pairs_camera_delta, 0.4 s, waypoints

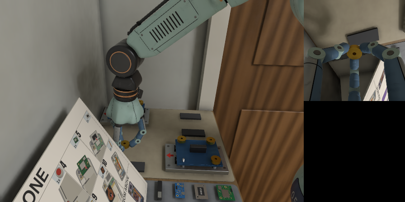R -76 117 664, -7 86 50, 65 42 -64, 22, tips 0 -19 146, 17 10 146, -17 10 146. Base. Camera 519, 2 -86 -50

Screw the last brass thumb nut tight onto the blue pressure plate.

position x=+122 y=+9 z=-9 rotation rx=+0.2 ry=-12.6 rz=-8.9 grip=-15 thumb thumb_x=+0 thumb_y=+11 thumb_z=-5 index index_x=-13 index_y=-8 index_z=-7 middle middle_x=+14 middle_y=-8 middle_z=-7 | base forward=+0 left=+0 turn_left=+0.0
